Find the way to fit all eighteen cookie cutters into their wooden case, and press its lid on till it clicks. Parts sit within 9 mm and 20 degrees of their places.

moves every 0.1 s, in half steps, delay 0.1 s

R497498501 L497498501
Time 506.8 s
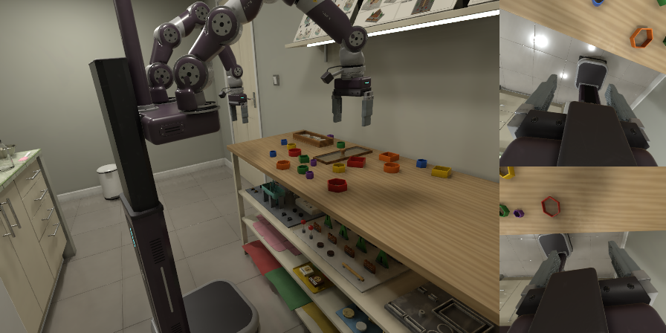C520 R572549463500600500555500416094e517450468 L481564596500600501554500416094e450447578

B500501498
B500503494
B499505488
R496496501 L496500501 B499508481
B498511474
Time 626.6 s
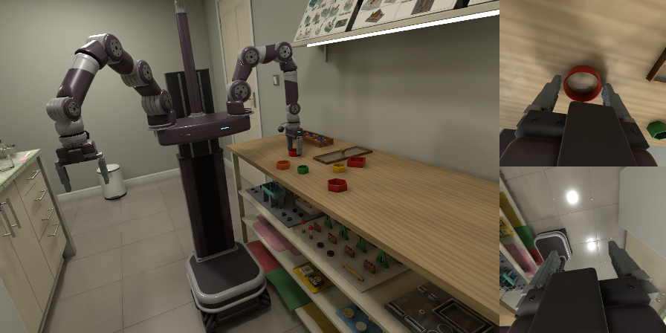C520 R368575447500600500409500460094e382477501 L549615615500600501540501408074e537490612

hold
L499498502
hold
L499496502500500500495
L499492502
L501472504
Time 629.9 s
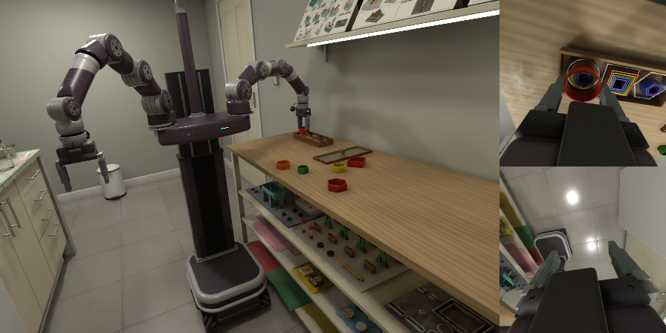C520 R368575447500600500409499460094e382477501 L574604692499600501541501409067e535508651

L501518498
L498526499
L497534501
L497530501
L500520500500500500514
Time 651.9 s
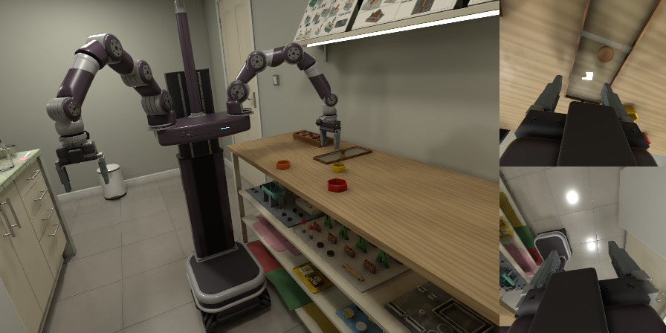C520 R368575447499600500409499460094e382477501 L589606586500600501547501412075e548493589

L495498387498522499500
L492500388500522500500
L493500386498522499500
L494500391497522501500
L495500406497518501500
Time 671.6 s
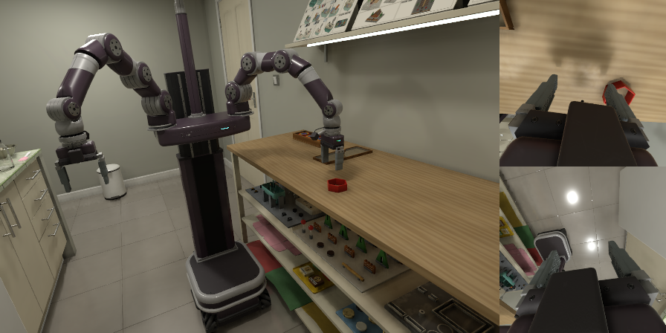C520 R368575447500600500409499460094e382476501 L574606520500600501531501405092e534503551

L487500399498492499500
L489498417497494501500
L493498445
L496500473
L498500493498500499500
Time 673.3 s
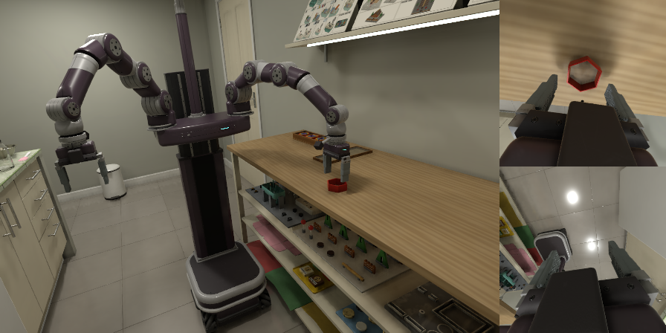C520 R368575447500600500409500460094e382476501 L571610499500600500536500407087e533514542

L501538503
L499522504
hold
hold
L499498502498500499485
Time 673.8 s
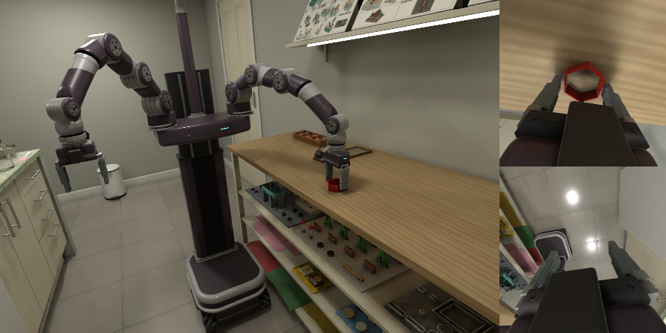C520 R368575447500600500409500460094e382476501 L571615499500600500536500407079e533518541

hold
hold
L499498502500500500494
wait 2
L499492502
L500470506500502500500
L501446515
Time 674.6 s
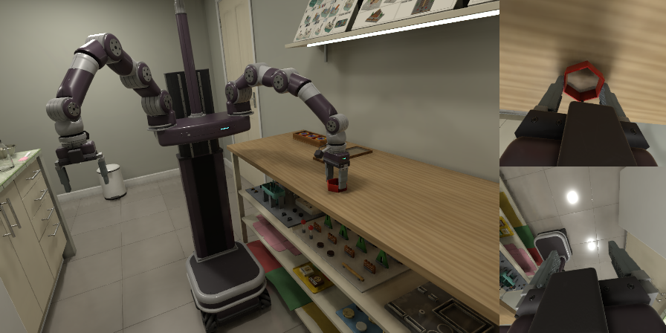C520 R368575447500600500409500460094e382476501 L571614499500600500536500407067e533516542

L505434544500504500500
L509438575500508500500
L512458599502510501500
L512478611502510501500
L513492616502508501500
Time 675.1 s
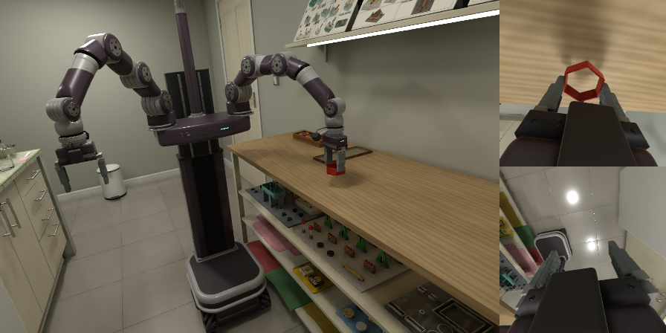C520 R368575447500600500409500460094e381476501 L574601517501600499529499404067e534499553

L515498614502508501500
L515500614502510501500
L513500616502510501500
L512498618502508501500
L513498616502508501500
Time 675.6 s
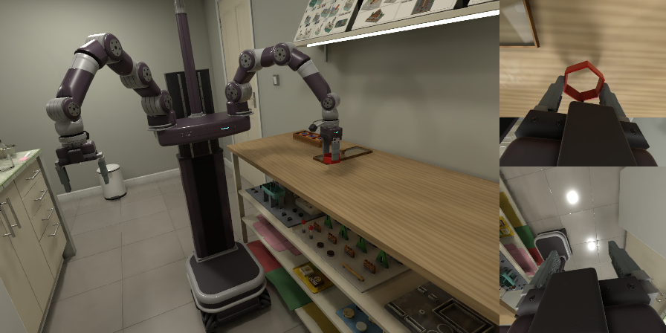C520 R368575447500600500409500460094e382476501 L577601543500600499522499402067e537491569

L514498616502510501500
L514500616502510501500
L513500616502510501500
L513498614503508499500
L513498614503508499500
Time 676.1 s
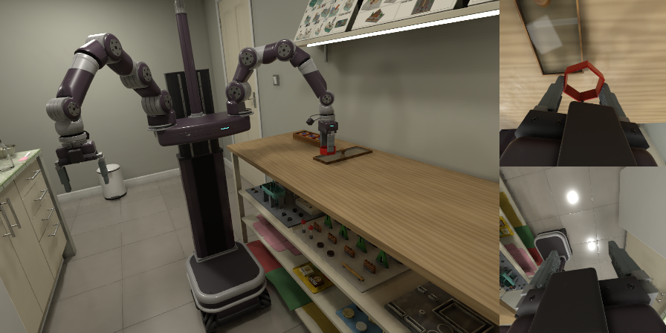C520 R368575447500600500409500460094e382476501 L581601575500600499513499401067e540488585

L513500616502510501500
L513500616500510500500
L513500614500510500500
L513500614503508499500
L513500616503508499500
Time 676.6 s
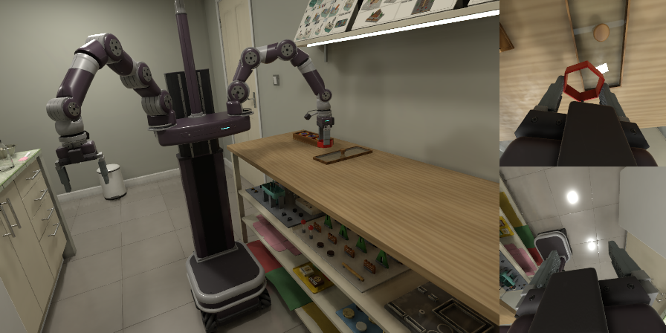C520 R368575447500600500409500460094e382476501 L584601601500600499505499400067e542489602

L514498616503510499500
L514498616502510501500
L514500616502510501500
L513500616503508499500
L513500616501508498500
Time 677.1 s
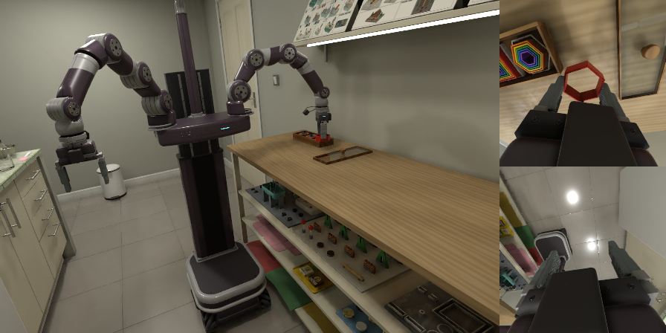C520 R368575447500600500409500460094e382476501 L588601630499600499496499400067e543494618

L512502611501508498500
L509508594503508499500
L507514570
L503512537
L500504513
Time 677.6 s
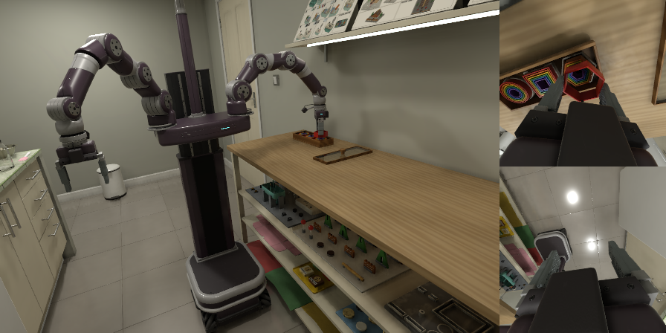C520 R368575447500600500409500460094e382476501 L591603653500600500491500400067e544501629

hold
L497498501500502500500
hold
hold
hold
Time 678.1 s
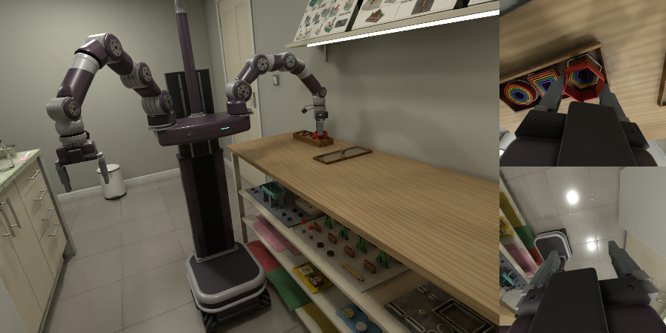C520 R368575447500600500409499460094e382476501 L591603654500600500490500400067e544501629

L500498500
hold
L500502500500498500500
L500510500500496500500
L500516500
L500516500
L500520500
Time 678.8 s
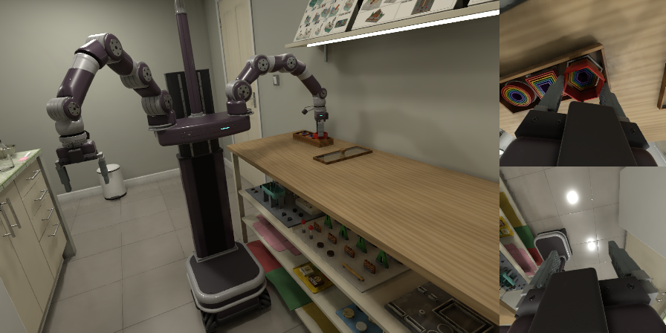C520 R368575447500600500409499460094e382476501 L591606654500600500492500400067e545504630

L500532500
L500534500
L498526499
L500512500501502498514
L500504500500502500504
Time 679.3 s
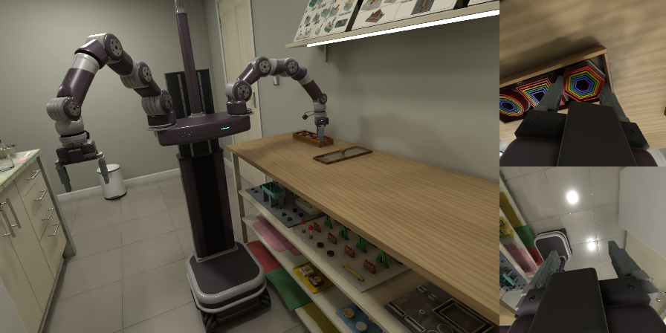C520 R368575447500600500409499460094e382476501 L591613653500600500492500400070e546509630

L498490499
L498470499
L502458486500508500500
L508462463500522500500
L514474439500532500485
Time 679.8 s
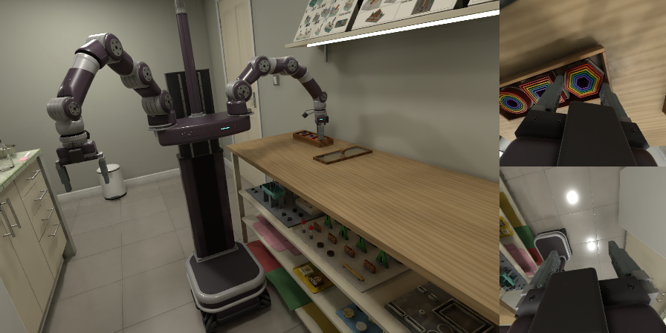C520 R368575447500600500408499460094e382476501 L592607652500600500487500401071e546503628

L517486428500538500500
L518494426498540499500
L516498425497540501500
L517498423498538499500
L517498423500538500500
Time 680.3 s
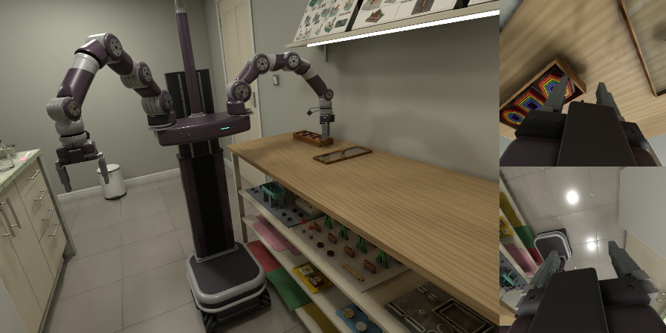C520 R368575447499600500409499460094e382476501 L596605633500600500454500411056e548501617

L516498425500538500500
L518498426498538499500
L518498426498540499500
L518498426498540499500
L518498426498538499500
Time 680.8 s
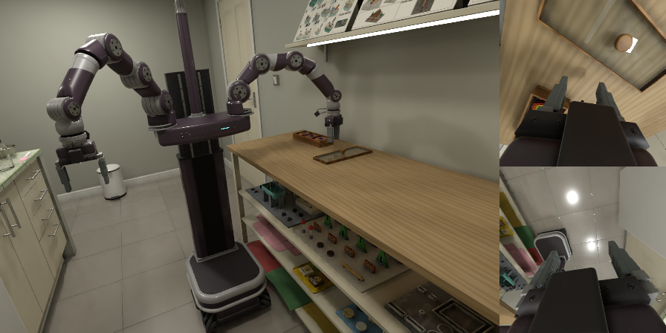C520 R368575447500600500409499460094e382476501 L601605613500600500426500433056e551501605

L516498425498538499500
L515498429500534500500
L514498437500528500500
L510498457498518499500
L504498480
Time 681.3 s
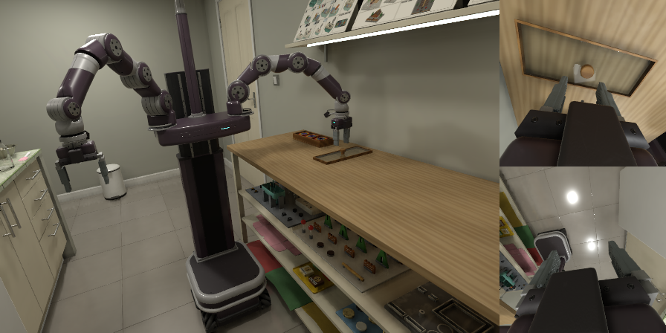C520 R368575447500600500409499460094e382476501 L606605595499600501410500457056e553504595

hold
hold
hold
hold
L498522499
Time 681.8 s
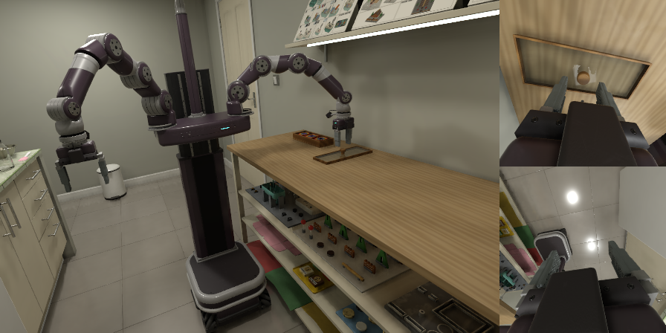C520 R368575447500600500408499460094e382476501 L606605593500600500409500459056e553504595

L497544497500500500484
L496552499500502500500
L497544501
L499526502
hold
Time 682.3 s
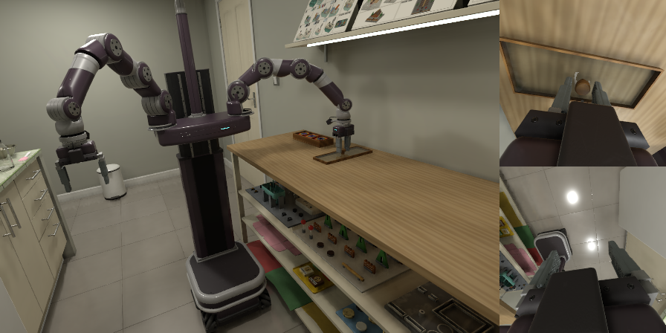C520 R368575447500600500409499460094e382476501 L606615593499600500409499459040e555511595

hold
L497496501501500498460
L497498501
hold
hold
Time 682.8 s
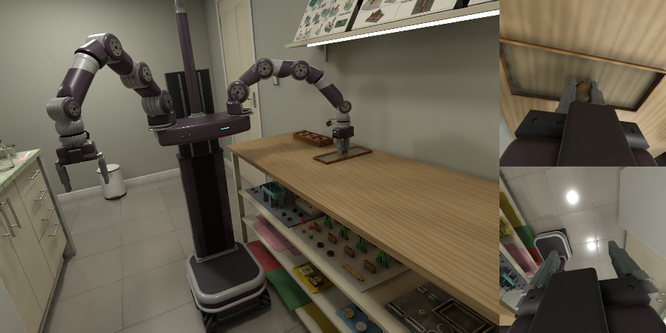C520 R368575447500600500409499460094e382476501 L606616593500600500409500459026e555511595

hold
L499498502
L499492502
L499470504500498500500
L497446510500492500500
L491438527500480500500
L484442543499466502500
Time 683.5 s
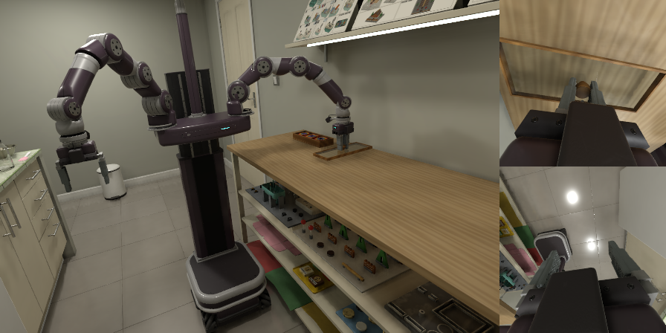C520 R368575447499600500409499460094e382476501 L606607595501600500412501453026e553504596

L481458559499460502500
L479474569500460500500
L478488575500460500500
L478492575500458500500
L478496575502458501500
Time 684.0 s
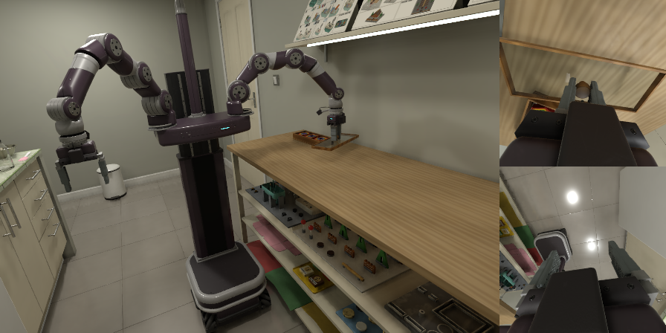C520 R368575447500600500408499460094e382476501 L601601612501600499434500425026e549498606

L477498577502460501500
L478498575500460500500
L478496575500460500500
L478496575500460500500
L477496577502460501500
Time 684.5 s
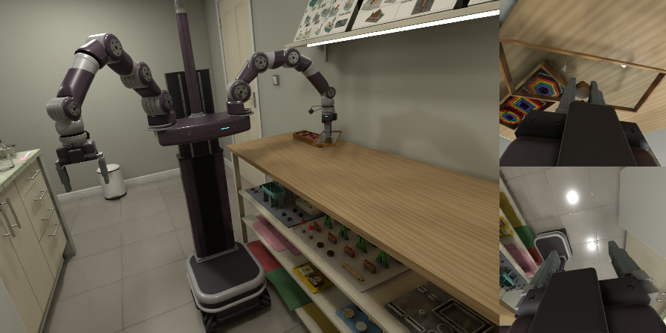C520 R368575447500600500409499460094e382476501 L595601632500600499466500406026e546497617

L478498575502460501500
L478498575500460500500
L478498575500458500500
L478498575500458500500
L478496575502460501500
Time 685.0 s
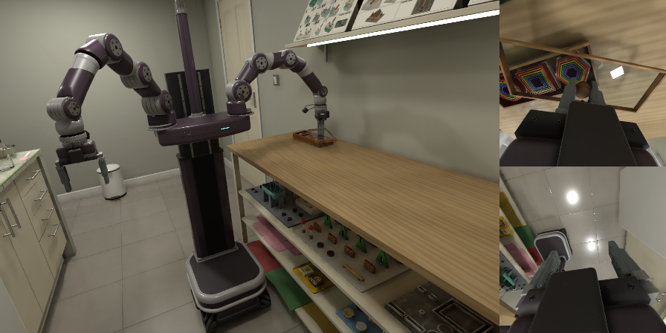C520 R368575447500600500409499460094e382476501 L590602651500600499503499400026e543498628

L478496575502460501500
L478498573500460500500
L479500571500462500500
L481508563502468501500
L483512551502478501500
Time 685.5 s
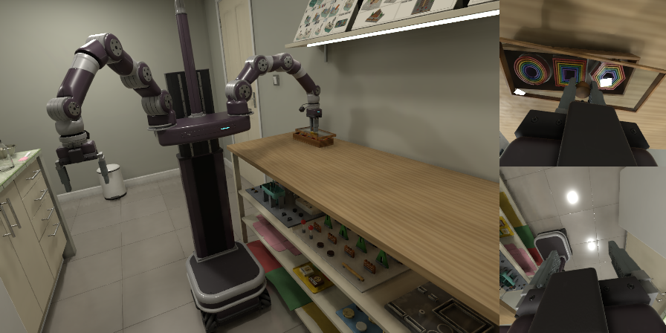C520 R368575447500600500409500460094e382476501 L584602669500600500536500407026e540502638

L490508530501488498500
hold
hold
hold
hold
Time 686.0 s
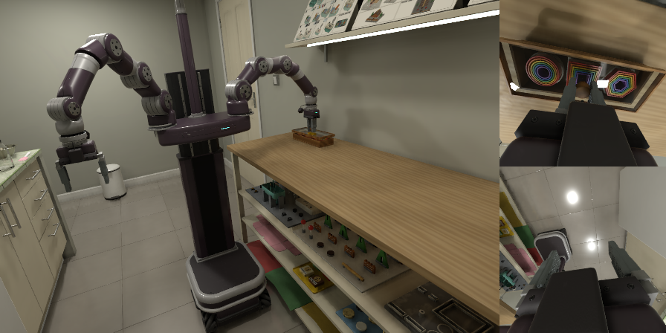C520 R368575447500600500409499460094e382476501 L583604673500600500541500409026e539504640

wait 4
L499498497
hold
hold
hold
L496502499
L494506498
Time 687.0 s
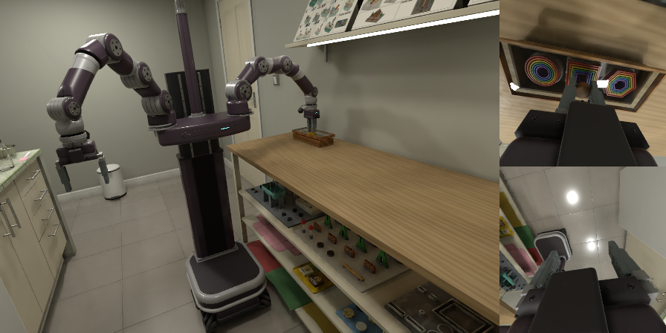C520 R368575447500600500409499460094e382476501 L583604673501600500541500409026e539504640

L495510496
L498510499
L500510500
L500510500
L498512499
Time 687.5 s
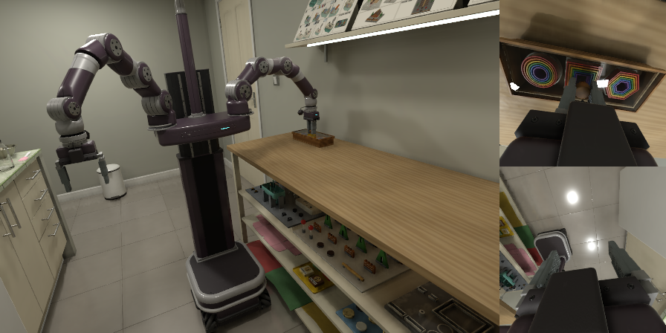C520 R368575447500600500409499460094e382476501 L583607673500600500541500409026e540506641

L498512499
L498516499
L496520499
L496522499499500502500
hold
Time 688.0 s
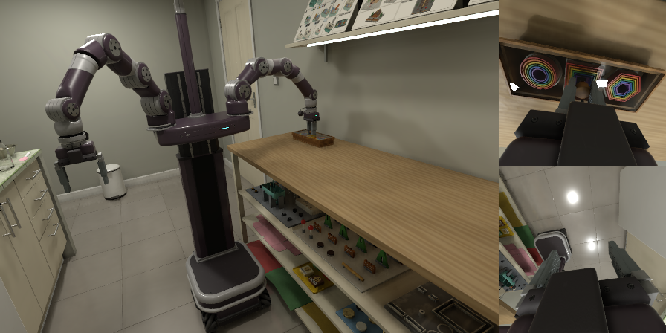C520 R367575447500600500408500460094e382476501 L583608673501600501541500409026e540507641

hold
L497510497
L497502497
L497500497
L496502499499500502515
L496502499500500500513
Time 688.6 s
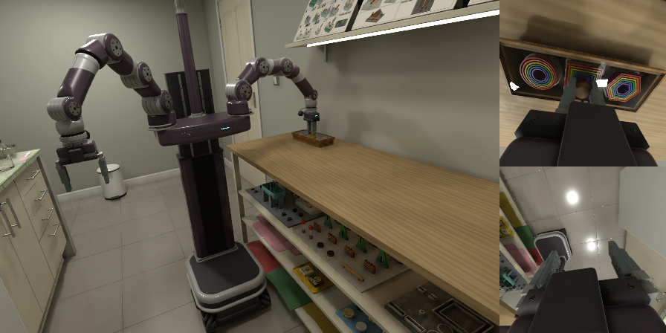C520 R368575447500600500409499460094e382476501 L583608673500600500541500409026e540507641

hold
L500498500
L500494500500500500530
L500478500
L498456499
